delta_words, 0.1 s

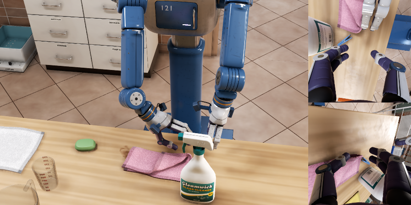R 41 1053 1001, 65 75 -15, 73 -67 -17, 46, tips 0 -32 146, 12 31 147, -12 31 147. L 133 997 968, -21 98 -3, 11 6 99, 53, tips 0 36 145, 12 -35 147, -12 -35 146. Camera 1113, -3 66 75, 100 5 0

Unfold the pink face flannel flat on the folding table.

R left 4 up 8 away 4 cw 4 tipright 3 open 1t500499500i500500500m500500500 L right 0 open 1t500501500i500500500m500500500
